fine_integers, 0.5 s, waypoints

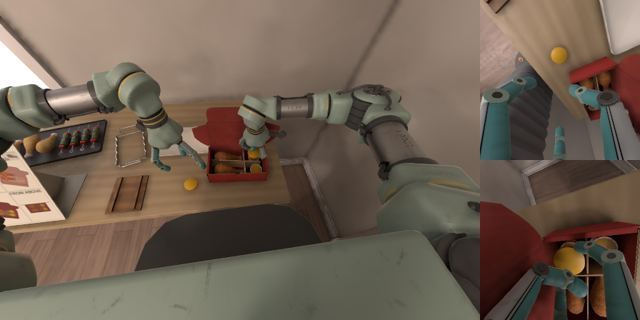R 510 -137 84, 18 -16 -97, -67 70 -24, 54, tips 0 28 102, 30 17 147, -36 22 147. L 419 135 189, -11 -14 -99, 99 -4 -10, 88, tips 0 25 147, 44 -25 147, -70 -41 146. Base. Head -8 56. Camera 98 -9 628, 55 -7 -83, -13 -99 0
50984,-13665,8422,-11291,28004,-3263,5379,0,2849,10232,3009,1655,14714,-3572,2182,14689,41893,13513,18865,22334,21596,-2664,8835,0,2515,14710,4353,-2484,14669,-7039,-4060,14648,0,0,0,-1314,9742

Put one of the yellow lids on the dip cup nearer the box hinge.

50997,-13666,6140,-11794,27700,-3296,5089,0,2855,10226,2806,1630,14675,-3301,2138,14666,41892,13498,18869,22342,21606,-2654,8902,0,2498,14738,4438,-2429,14670,-7063,-4065,14640,4,-7,-2,-1292,9727
